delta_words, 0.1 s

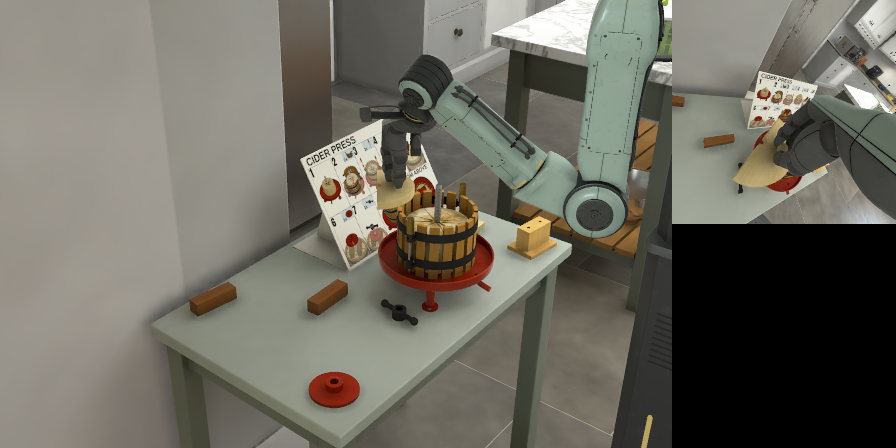R 102 742 1483, -1 100 0, -11 0 99, 5, tips 20 44 148, 31 70 150, 8 67 149, -13 52 68. Base. Camera 1072, -1 49 87, 100 2 0

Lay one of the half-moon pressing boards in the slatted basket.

R right 41 down 15 away 32 cw 11 tipright 1 close 5t501511497i499494498m500496498r500500500 B500500500
